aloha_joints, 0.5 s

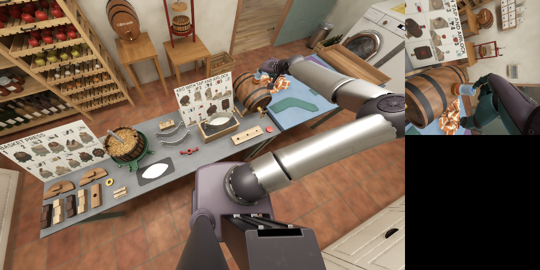R joints 69 55 66 89 -54 22 -48, 651 -236 369, 39 -42 -82, 73 68 0, 50, tips 15 2 124, 15 91 126, 6 43 74, -9 40 65, -21 39 57. Torso joints 807. Base. Camera 5 151 912, 45 -1 -89, -2 -100 0
[1.202, 0.965, 1.151, 1.553, -0.938, 0.378, -0.838, 0.53, 0.015, 0.002, 0.124, 0.015, 0.091, 0.126, 0.006, 0.043, 0.074, -0.009, 0.040, 0.065, -0.021, 0.039, 0.057, 0.807, 0.000, 0.000, 0.000]

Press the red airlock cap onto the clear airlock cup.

[1.369, 0.907, 0.962, 1.814, -0.996, 0.090, -0.785, 0.53, 0.015, 0.002, 0.124, 0.015, 0.092, 0.125, 0.006, 0.043, 0.074, -0.009, 0.040, 0.066, -0.022, 0.039, 0.060, 0.807, 0.000, 0.000, 0.000]
